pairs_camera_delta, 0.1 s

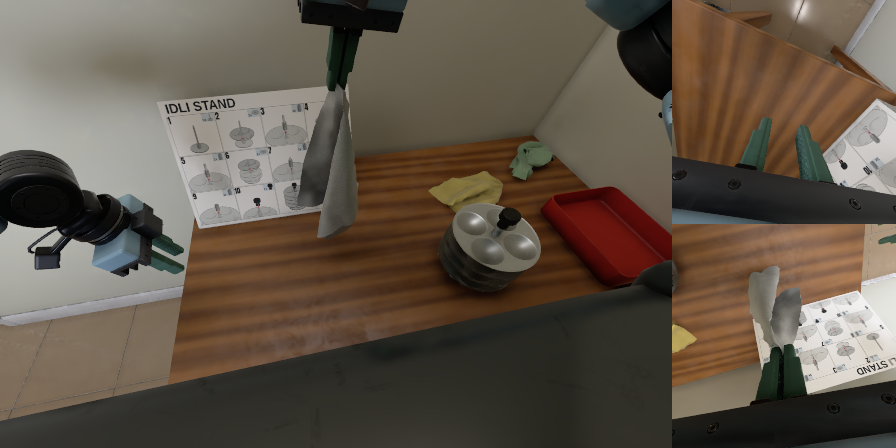R 1 -200 364, -17 49 86, -97 7 -23, 2. L -291 63 475, 24 50 83, -35 -76 55, 29. Base. Camera 563, 0 -60 -80

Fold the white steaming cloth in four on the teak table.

R: position x=+1 y=+0 z=+0 rotation rx=+0.0 ry=-0.1 rz=+0.1 grip=+3 | L: position x=+1 y=+0 z=+0 rotation rx=+0.0 ry=-0.1 rz=+0.1 | base forward=-3 left=+18 turn_left=+0.0
